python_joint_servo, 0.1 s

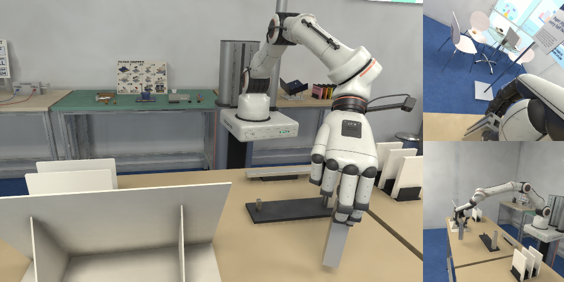R joints 8 47 61 -39 48 30, 863 -161 180, 0 -1 -100, 81 -59 1, 25, tips 21 40 177, 33 86 178, 10 86 178, -14 59 80, -31 59 73. Torso joints 573. Base. Camera 1234 -553 502, -89 27 -36, 27 96 3
arm.servo_j([0.141, 0.815, 1.061, -0.673, 0.845, 0.517])
arm.gripper.move(0.025)
arm.move_thumb(0.021, 0.040, 0.177)
arm.move_index(0.033, 0.086, 0.178)
arm.move_middle(0.010, 0.086, 0.178)
arm.move_ring(-0.014, 0.059, 0.080)
arm.move_little(-0.031, 0.059, 0.073)
torso.move(0.573)
base.move(0.000, 0.000, 0.000)

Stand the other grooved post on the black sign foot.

arm.servo_j([0.191, 0.641, 1.303, -0.537, 0.707, 0.376])
arm.gripper.move(0.011)
arm.move_thumb(0.025, 0.079, 0.162)
arm.move_index(0.030, 0.066, 0.171)
arm.move_middle(0.008, 0.067, 0.169)
arm.move_ring(-0.014, 0.061, 0.079)
arm.move_little(-0.030, 0.059, 0.072)
